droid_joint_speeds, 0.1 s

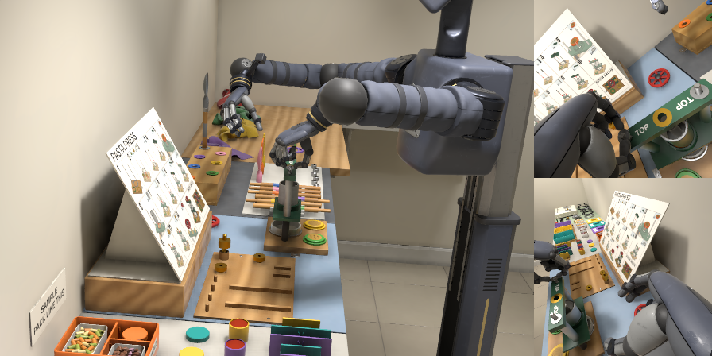R joints 64 65 -59 90 127 -69 -9, 502 -244 1057, -42 53 -73, 78 62 0, 62, tips 14 8 124, 24 85 125, 6 85 125, -10 40 66, -22 39 60. L joints 97 19 -100 126 54 -86 100, 420 -17 1010, 0 1 -100, -98 19 0, 7, tips 17 -31 107, 18 -62 108, 6 -44 65, -10 -42 58, -21 -41 52. Torso joints 720. Base. Camera 717 1595 1521, -14 -94 -31, -99 13 6

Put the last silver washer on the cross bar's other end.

[0.00, 0.00, 0.00, 0.00, 0.00, 0.00, 0.00, 0.35, 0.000, 0.000, 0.000, 0.000, 0.000, 0.000, 0.000, 0.000, 0.000, 0.000, 0.000, 0.000, 0.000, 0.000, 0.000, -0.06, -0.03, -0.05, -0.02, -0.09, 0.01, 0.03, 1.00, 0.000, 0.000, 0.000, 0.000, 0.000, 0.000, 0.000, 0.000, 0.000, 0.000, 0.000, 0.000, 0.000, 0.000, 0.000, 0.000, 0.000, 0.000, 0.00]
